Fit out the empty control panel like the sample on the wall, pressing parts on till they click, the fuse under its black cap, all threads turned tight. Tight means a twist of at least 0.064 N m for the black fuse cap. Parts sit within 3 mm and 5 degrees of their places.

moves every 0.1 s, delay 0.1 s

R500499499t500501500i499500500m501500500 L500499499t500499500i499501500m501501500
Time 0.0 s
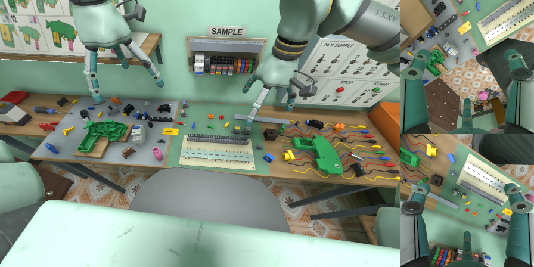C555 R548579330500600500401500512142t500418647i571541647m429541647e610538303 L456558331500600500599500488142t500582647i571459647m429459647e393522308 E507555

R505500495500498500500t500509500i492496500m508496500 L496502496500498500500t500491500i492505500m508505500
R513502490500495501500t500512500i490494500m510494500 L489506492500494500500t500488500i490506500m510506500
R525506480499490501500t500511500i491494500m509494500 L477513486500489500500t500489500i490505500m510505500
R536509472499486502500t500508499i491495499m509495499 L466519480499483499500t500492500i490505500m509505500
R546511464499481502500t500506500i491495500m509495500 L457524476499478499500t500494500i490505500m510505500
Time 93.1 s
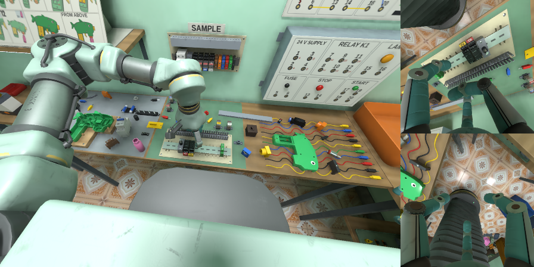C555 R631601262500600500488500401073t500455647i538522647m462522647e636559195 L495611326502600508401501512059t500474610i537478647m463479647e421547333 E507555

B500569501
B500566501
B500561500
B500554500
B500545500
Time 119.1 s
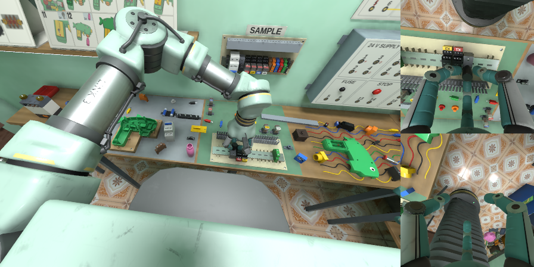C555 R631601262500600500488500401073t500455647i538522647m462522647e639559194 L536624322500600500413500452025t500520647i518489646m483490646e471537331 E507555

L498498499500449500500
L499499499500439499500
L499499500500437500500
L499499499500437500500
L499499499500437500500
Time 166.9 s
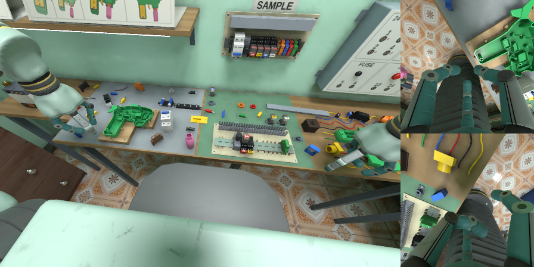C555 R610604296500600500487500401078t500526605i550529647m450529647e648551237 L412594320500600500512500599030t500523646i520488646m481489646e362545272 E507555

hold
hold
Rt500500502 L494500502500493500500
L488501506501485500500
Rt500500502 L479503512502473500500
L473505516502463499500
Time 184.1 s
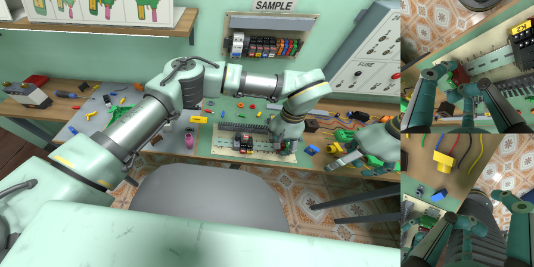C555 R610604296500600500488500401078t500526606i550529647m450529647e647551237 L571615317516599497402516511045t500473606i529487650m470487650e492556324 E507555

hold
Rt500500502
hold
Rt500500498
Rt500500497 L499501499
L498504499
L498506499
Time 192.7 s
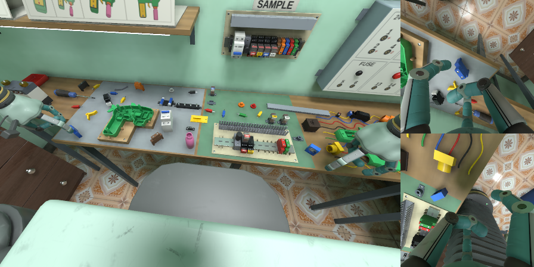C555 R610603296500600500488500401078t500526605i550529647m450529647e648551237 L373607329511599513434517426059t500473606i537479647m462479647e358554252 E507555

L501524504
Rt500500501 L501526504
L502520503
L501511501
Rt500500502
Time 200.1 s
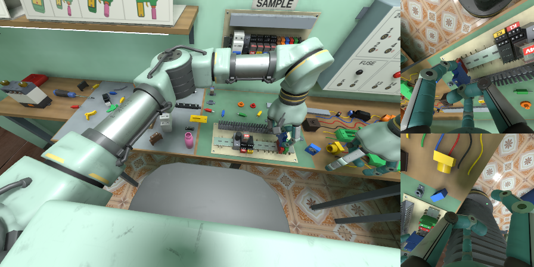C555 R610602296500600500488500401078t500526608i550529647m450529647e647551237 L567602318518598489402519509045t500473606i529487649m471487649e486552327 E507555

Rt500500497
L501500500499501502500
L503502502498502504500
L503513502
L501525501
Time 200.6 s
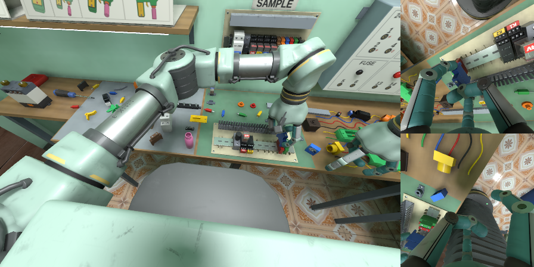C555 R610602296500600500488500401078t500526605i550529647m450529647e647551237 L568604319515598487402516510045t500473606i529487649m471487649e489552326 E507555

L499524499500500501500
Rt500500501 L498513499
hold
Rt500500502
hold
Rt500500502
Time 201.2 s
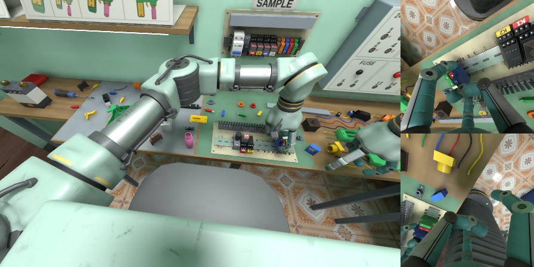C555 R610602296500600500488500401078t500526606i550529647m450529647e647551237 L568610319514598487402515510045t500473606i529487649m471487649e489556326 E507555

Rt500500501
Rt500500498
L499500500
L498501500
L498503500
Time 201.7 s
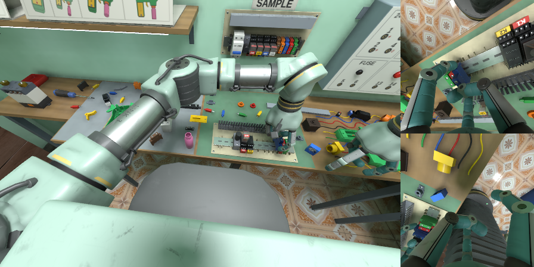C555 R610602296500600500488500401078t500526605i550529647m450529647e647551237 L568610319514598487402515510045t500473606i529487649m471487649e489556326 E507555

L498505500500500499500
L499505499
L499504499
Rt500500501 L499502498
L499501497
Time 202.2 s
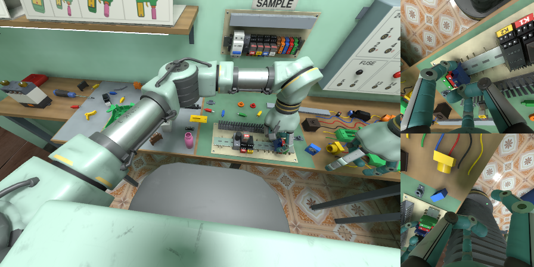C555 R610602296500600500488500401078t500526605i550529647m450529647e647551237 L568613319514598487402516510045t500473606i529487649m471487649e489558326 E507555

L499500497503500500500
Rt500500502 L498500496506500499500
L498500497508500499500
L498501497508500499500
Rt500500498
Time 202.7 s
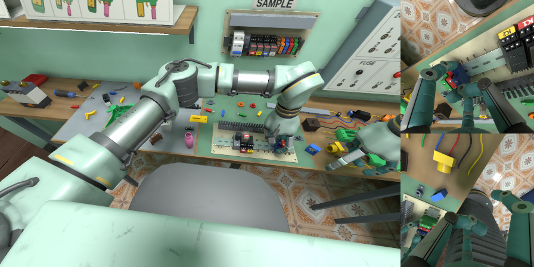C555 R610602296500600500488500401078t500526608i550529647m450529647e647551237 L568614318515599494402516511045t500473606i529487649m470487649e488558326 E507555

Rt500500497
hold
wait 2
L499500499
L499502499
Rt500500501 L499504499
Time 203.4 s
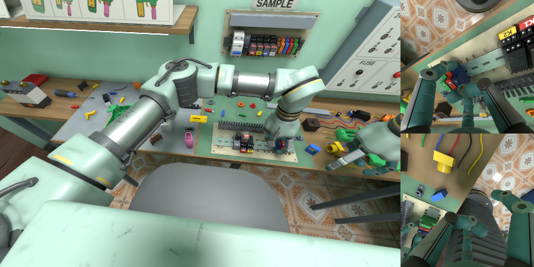C555 R610602296500600500488500401078t500526605i550529647m450529647e647551237 L568614318515599497402516512045t500473606i529487649m471487649e488558326 E507555

L499506499
Rt500500502 L499508499
Rt500500502 L499510499
Rt500500502 L498512499
L498513500
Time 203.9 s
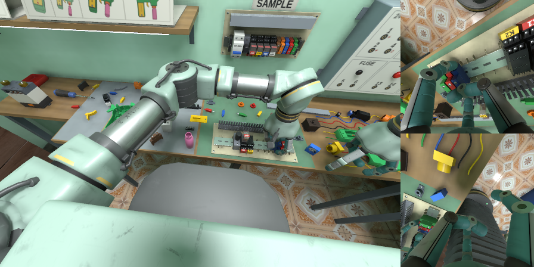C555 R610602296500600500488500401078t500526607i550529647m450529647e647551237 L568615318516599497402517512044t500473606i529488649m471488649e488559326 E507555

Rt500500498 L498514500
Rt500499497 L498513499
L498512499
L499499499500500500500t500500502
L500499499500500501500t500500506
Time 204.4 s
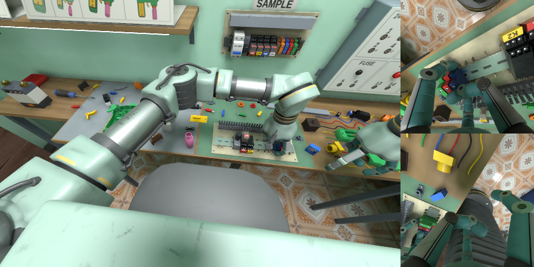C554 R610602296500600500488500401078t500525605i550529647m450529647e647551238 L568618319517598497402517512045t500472603i530487649m471487649e488561327 E507555

Lt500501506
Lt500501503
Rt500501501 Lt500502502
Lt500502501
Lt500500498i503497500m496497500
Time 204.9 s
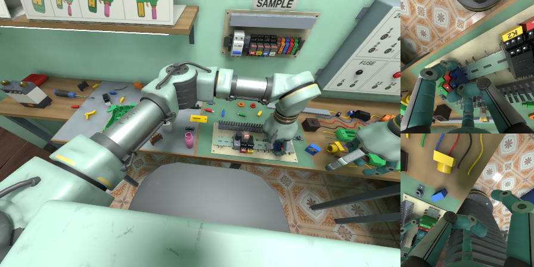C555 R610602296500600500488500401078t500526605i550529647m450529647e647551237 L568617318516599497402517512045t500473607i530488649m471488649e488560326 E507555

Rt500500502 L498500499500500501500i515491500m485491500
L499501499t500498498
Li515492499m486492499
Rt500500498 Lt500499499i502499500m499500500
Rt500500497 Lt500501500i496503500m504503500
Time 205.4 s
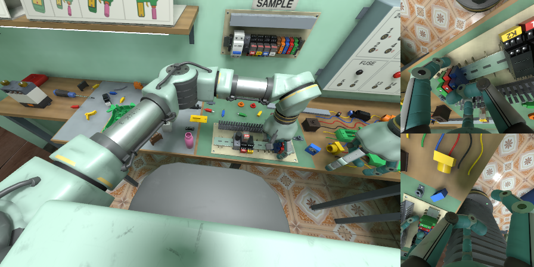C555 R610602296500600500488500401078t500526608i550529647m450529647e647551237 L568617318516599497402516511068t500472604i545479649m457479649e488560326 E507555

Lt500502502i493504501m510506501
Lt500502503i495503500m506503500
Lt500501504i497501500m503501500
Lt500501505
Rt500500501 Lt500501503m499499500
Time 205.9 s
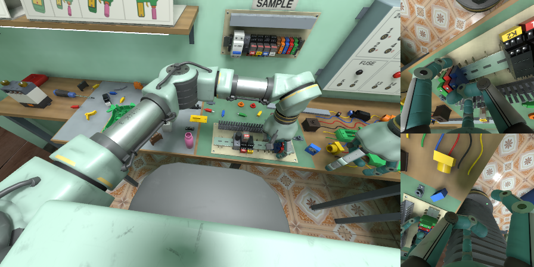C555 R610602296500600500488500401078t500526605i550529647m450529647e647551237 L568617318516599497402516512057t500472605i538482650m464483649e488560326 E507555

Lt500502502m499499500
hold
Rt500500502 Lt500502502
L498498499t500501503
Rt500500502 L498489499t500501504
L497478500t500500502
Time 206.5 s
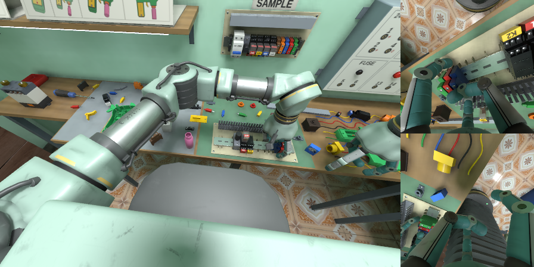C555 R610602296500600500488500401078t500526607i550529647m450529647e647551237 L568617318515599497402516511057t500474607i538482650m463482649e488559326 E507555

Rt500500498 L488464505501502500500t500499499i500499499
Rt500500497 L474455511502506499500i499498498m499498498
L457456520504510498500t500499499i500497498m499497498
L444463526506513498500
L436471531507516499500i500498499
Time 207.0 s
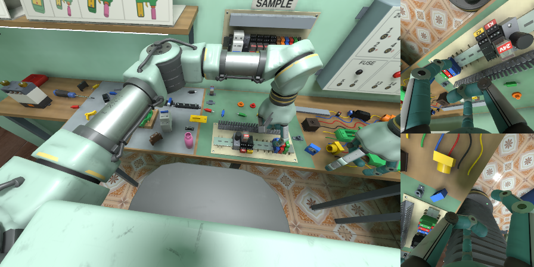C555 R610602296500600500488500401078t500526605i550529647m450529647e647551237 L555600325517599500404517522059t500473606i537480648m463480647e475547331 E507555

L434477532509518500500m500499499
Rt500500501 L435484533511519500500
L435491532514521501500
L436497531516522502500m500499500
Rt500500502 L436500531517523503500
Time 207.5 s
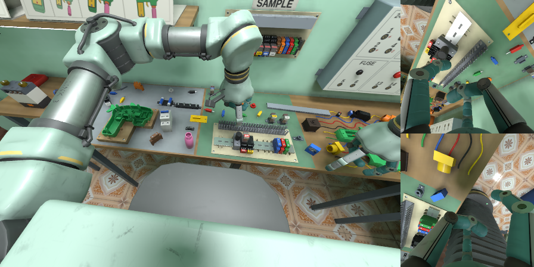C555 R610602296500600500488500401078t500526606i550529647m450529647e647551237 L526594340519597513416509553059t500473606i537479647m463479646e445540334 E507555

L437501530517523504500
Rt500500502 L437501530517523505500
L437499530518523506500
Rt500500498 L437499531518523507500
Rt500500497 L438500530519523508500
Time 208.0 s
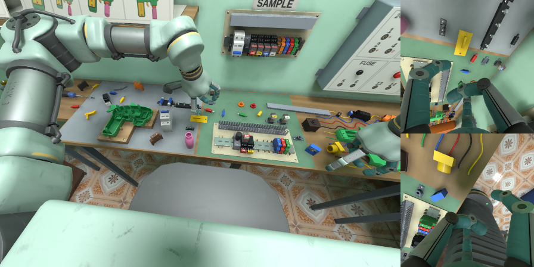C555 R610602296500600500488500401078t500526608i550529647m450529647e647551237 L498594354520593532440486579059t500473606i537479647m463478647e416538328 E507555

L438501530519523509500
L438502530519522510500
L437501530519521511500
L437501530518521511500e453506467
L437500531518520512500
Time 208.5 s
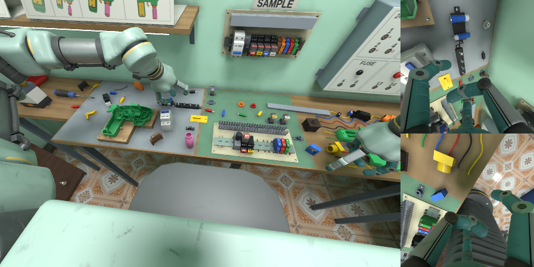C555 R610602296500600500488500401078t500526605i550529647m450529647e647551237 L471595369521584551474455585059t500473606i537479647m463478647e392540315 E507555

Rt500500501 L436500532517519512500
L436502532517518513500
Rt500500502 L435507532517516512500
L435512531516514510500
Rt500500502 L437516531513512508500e479516475
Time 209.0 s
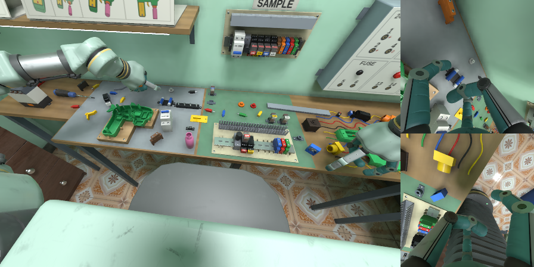C555 R610602296500600500488500401078t500526607i550529647m450529647e647551237 L442597384522572565507432573059t500473606i537479647m463478647e376547299 E507555

Rt500500501 L442517532510511507500e488511485
Rt500500498 L452516531506509506500
L462515528503507505500
L476512522501504504500
Rt500499499 L487510515500503502500
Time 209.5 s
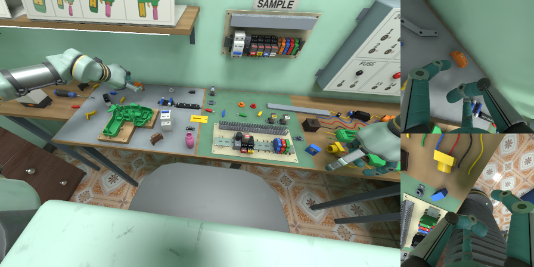C555 R610603296500600500488500401078t500526606i550529647m450529647e648551237 L422604397525569568522427565059t500473606i537479647m463478647e373550296 E507555

L495505508500501501500
hold
hold
hold
Rt500501501
hold
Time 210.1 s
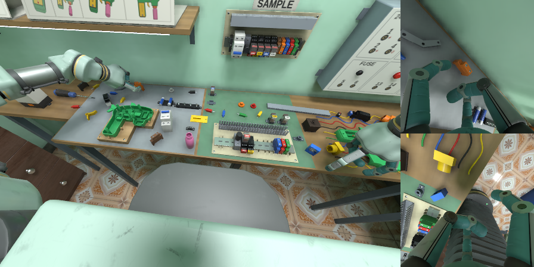C555 R610603296500600500488500401078t500526605i550529647m450529647e648551237 L420606400525569568524428565059t500473606i537479647m463478647e375551298 E507555

Rt500501502
Rt500500502
hold
Rt500500498 L501499499
Rt500500497
L502499499
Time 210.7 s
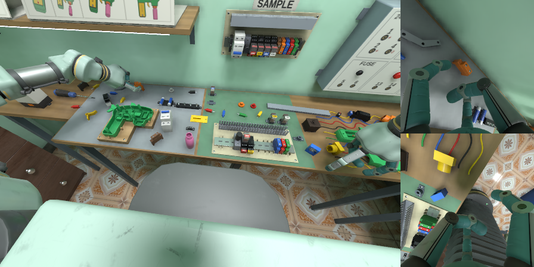C555 R610603296500600500488500401078t500526606i550529647m450529647e648551237 L420607400525569568524428565059t500473606i537479647m463478647e375551298 E507555

hold
hold
hold
Rt500500501
L501502503
L504509511
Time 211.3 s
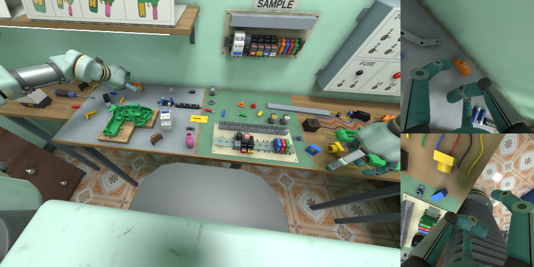C555 R610603296500600500488500401078t500526605i550529647m450529647e648551237 L421607400525569568524428565059t500473606i537479647m463478647e375551298 E507555

Rt500500502 L507514517
L507516519499500500500
Rt500500502 L506513514
L503507507
Rt500500498
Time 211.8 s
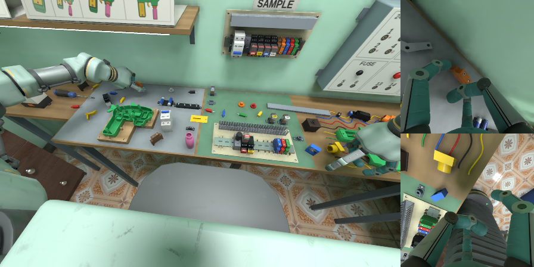C555 R610603296500600500488500401078t500526608i550529647m450529647e648551236 L423613407525570567524428566059t500473606i537479647m463478647e381554305 E507555

hold
hold
Rt500499499
Li486508500m513508501
Li487508500m512507501
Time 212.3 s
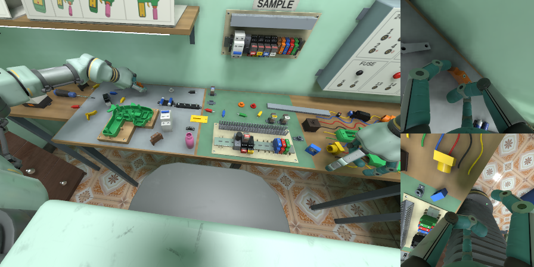C555 R610603296500600500488500401078t500525605i550529647m450529647e648551237 L423613407525570567524428566056t500473606i535480647m465480647e381554305 E507555

Li487508500m513508500
Li486507498m515508498
Rt500501501 Li483506497m516507497
Li484504497m516504497
Rt500501502 Li484502497m515502497
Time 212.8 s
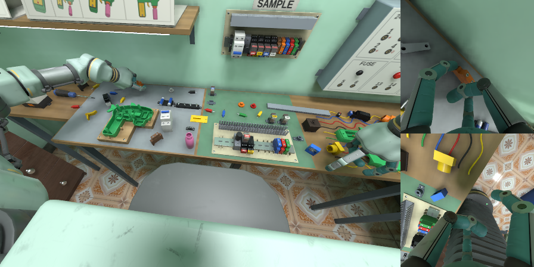C555 R610603296500600500488500401078t500526606i550529647m450529647e648551237 L423613407525570567524428566045t500473606i529488649m470488649e381554305 E507555

Rt500500502 Lm516501497
hold
Rt500500498
Rt500500497
hold
hold
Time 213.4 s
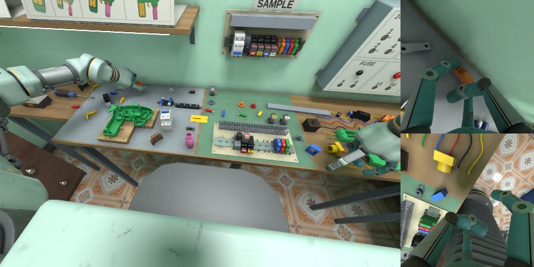C555 R610603296500600500488500401078t500526606i550529647m450529647e648551237 L423613407525570567524428566045t500473606i529488649m470487650e381554305 E507555

hold
L499491498
Rt500500501 L499482495
L500472484502500500500
L503468471503501500500
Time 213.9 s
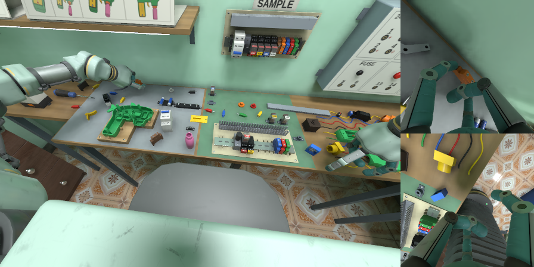C555 R610603296500600500488500401078t500526605i550529647m450529647e648551236 L423608406525569568524428565045t500473606i529488649m470487650e379552303 E507555

Rt500500502 L518469461504503499500e482488476
L536473458505506499500
Rt500500502 L551479460503509500500
L558482464500510502500
Rt500500498 L560485467496512503500
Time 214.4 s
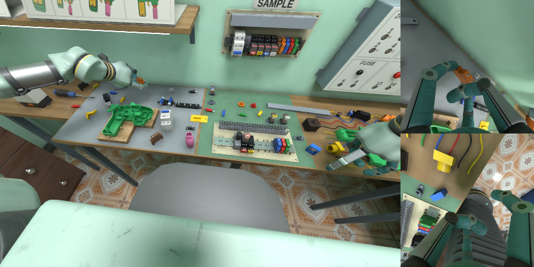C555 R610602296500600500488500401078t500526608i550529647m450529647e648551237 L436598390530565569528424559045t500473606i529488649m470487650e374548296 E507555

Rt500500497 L561488469494513504500e519482522
L561492468494515505500
L561495468494516505500
L560498468495517504500
L559497469495518503500e529487526
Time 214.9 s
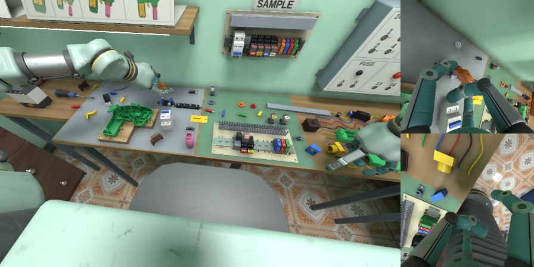C555 R610603296500600500488500401078t500526605i550529647m450529647e647551237 L467594375540574555548432556045t500473606i529488649m470487650e383541307 E507555

Rt500500501 L559497469495518502500e532486526
L559495469495519502500
L559496469495519501500
Rt500500502 L559495469496520501500
L559497469496520500500
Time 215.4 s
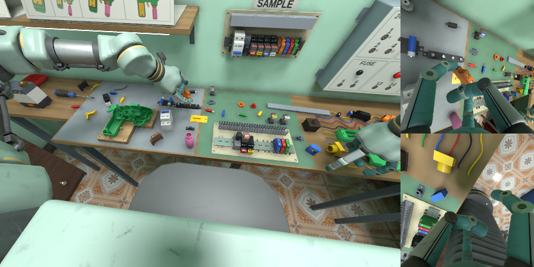C555 R610603296500600500488500401078t500526606i550529647m450529647e647551237 L494593361551579536565438544045t500473606i529488649m470487650e398536318 E507555

Rt500500502 L559497469497520499500e540497523
L559498469497519498500e542499522
Rt500500498 L559497469498519497500e542500520
Rt500499497 L559496469498518496500
L559496470498518495500
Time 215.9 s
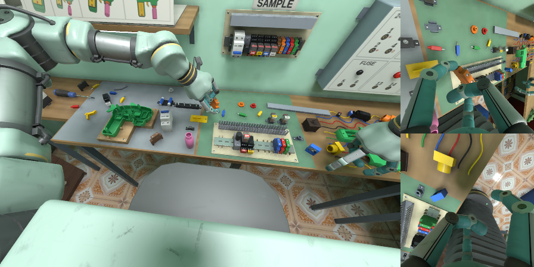C555 R610602296500600500488500401078t500526606i550529647m450529647e647551237 L521592346560578516574438526045t500473606i529488649m470487650e417535327 E507555

L559497470498517495500
L559499469498517495500
L559501467499516495500
L558504465499514494500
Rt500501501 L556507465499513494500
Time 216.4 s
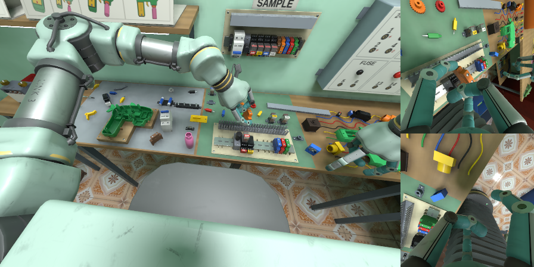C555 R610602296500600500488500401078t500525605i550529647m450529647e647551237 L549593332567574497574433508045t500473606i529488649m470487650e439540334 E507555

L552509465498511495500e550517504
L545511469498509496500
Rt500500502 L535513474499507497500
Rt500500502 L521515484
Rt500500501 L508515492
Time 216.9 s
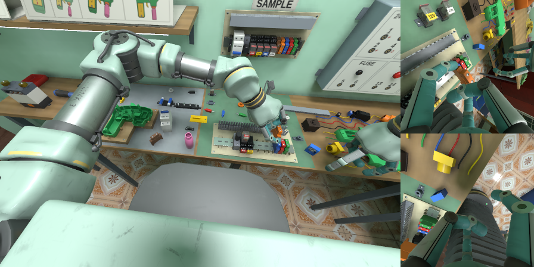C555 R610603296500600500488500401078t500526607i550529647m450529647e647551237 L568599319570570486571429500045t500473606i529488649m470487650e457548335 E507555

Rt500500498 L501510498500500499500
Rt500500497
hold
hold
hold
hold
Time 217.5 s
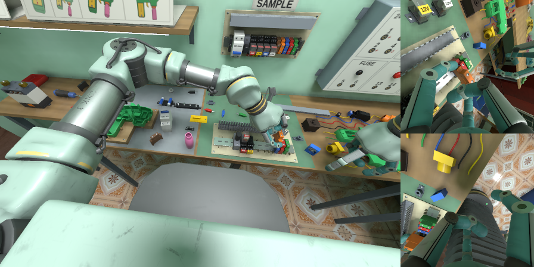C555 R610603296500600500488500401078t500526605i550529647m450529647e647551237 L569602319570569486570429500045t500473606i529488649m470487650e458550335 E507555

Rt500500501 L498498499
L497498499
hold
Rt500500502
hold
Rt500500502
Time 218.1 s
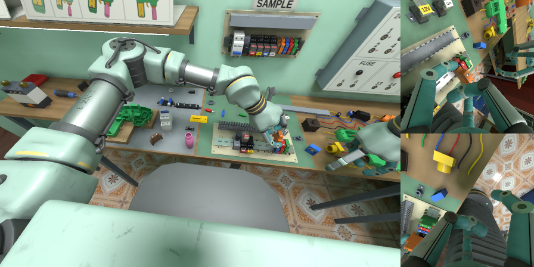C555 R610603296500600500488500401078t500526606i550529647m450529647e647551237 L568601319570569486570429500045t500473606i529488649m470487650e457550335 E507555

hold
Rt500500498 L499499500
Rt500500497 L499500500500501500500
L499507500
L499519500
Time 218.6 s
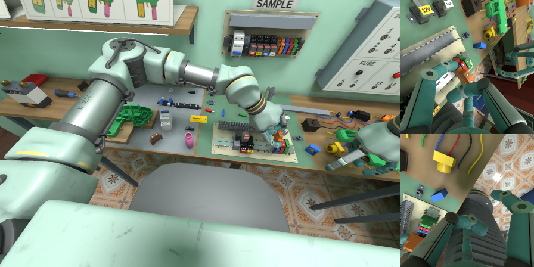C555 R610603296500600500488500401078t500526606i550529647m450529647e647551237 L568602319570570485570429500045t500473606i529488649m470487650e457550335 E507555

L499523499
L499516499
L499505499500500500500
Rt500500501
hold
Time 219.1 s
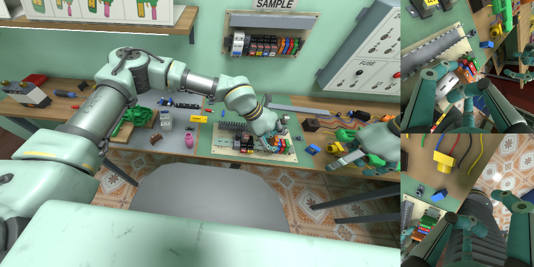C555 R610603296500600500488500401078t500526605i550529647m450529647e647551237 L568609319570570485570429499045t500473606i529488649m470487650e458555335 E507555

Rt500500502
hold
Rt500500502
Rt500500501 L498499499
Rt500500498 L498500498
L498502498500499499500
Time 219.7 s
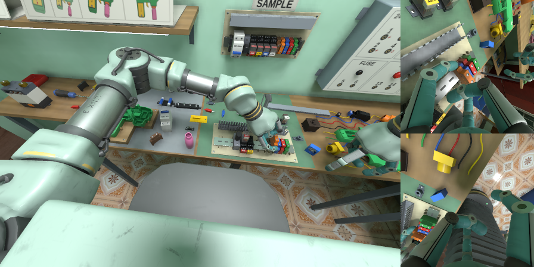C555 R610603296500600500488500401078t500526608i550529647m450529647e647551237 L568609319570570485570429499045t500473606i529488649m470487650e458555335 E507555

L498504498
Rt500499499 L499505499
L499505499
L499503499
L499502497
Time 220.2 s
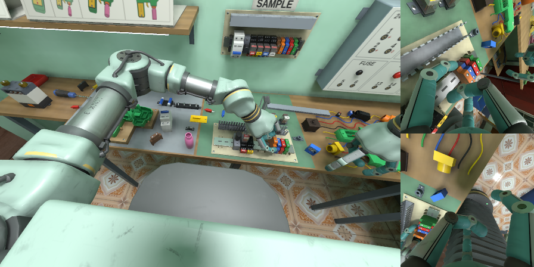C555 R610603296500600500488500401078t500525605i550529647m450529647e647551237 L568611319571569485570428500045t500473606i529488649m470487650e457557335 E507555

Rt500500501 L498500497502500500500
L498500496505500500500
L498500496508500499500
Rt500501502 L499501496508500499500
L499501497506500499500e503496500
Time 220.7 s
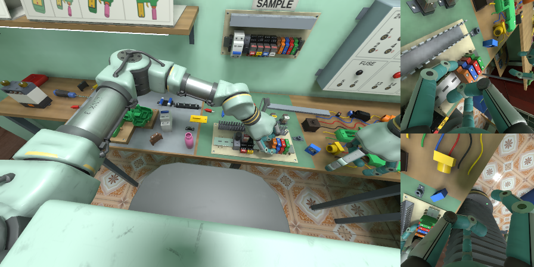C555 R610603296500600500488500401078t500525606i550529647m450529647e647551237 L568612318571570490570428496045t500473606i529488649m470487650e458556335 E507555

hold
Rt500500498
Rt500499497
hold
hold
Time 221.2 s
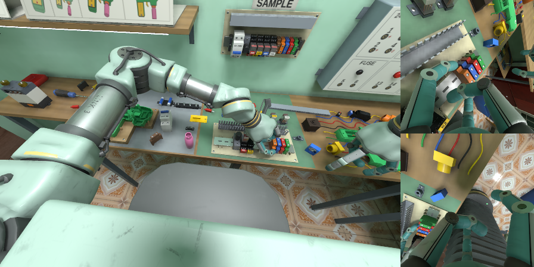C555 R610602296500600500488500401078t500525605i550529647m450529647e647551237 L568612318571570492569428493045t500473606i529488649m470487650e458554335 E507555

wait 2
Li513493500m490494500
Rt500500501 Li515491500m485491500
Li515491500m484491500
Rt500501502 Li507495499m492494499
Li498498498m502499498
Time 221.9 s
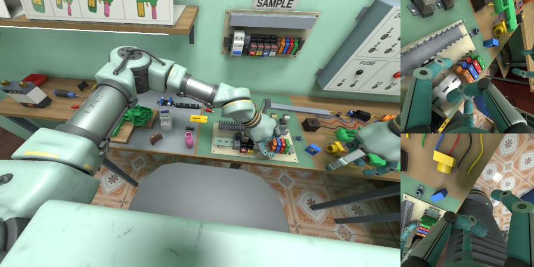C555 R610602296500600500488500401078t500525605i550529647m450529647e647551237 L568612318571570492569428493065t500473606i542480650m457479650e458554335 E507555

Rt500501502 Li495500498m506500498
Rt500500501 Lm505501498
Rt500500499 Li498500499
Rt500499498
Rt500499498
hold
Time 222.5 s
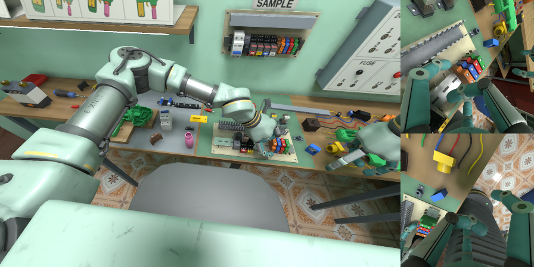C555 R610602296500600500488500401078t500526606i550529647m450529647e647551237 L568612318571570492569428493060t500473606i538479647m462479647e458554335 E507555

Rt500500499
hold
L499497499
Rt500500501 L499488499
L499478499501500501500
Rt500500502 L500471499502500511500
L502473498503500523500
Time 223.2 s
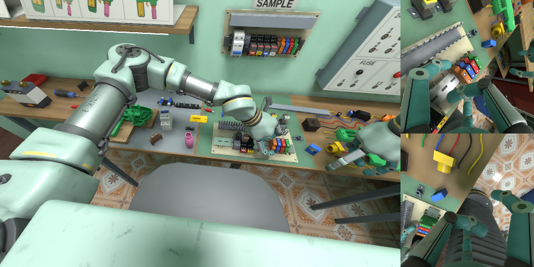C555 R610602296500600500488500401078t500526606i550529647m450529647e647551237 L568608318571570493570429493060t500473606i538479647m462479647e459548334 E507555

Rt500500502 L505480497505501535500
L505491496505501541500
Rt500500498 L504500496504501535500
Rt500500497 L502506496502500523500
L499506498501500511500
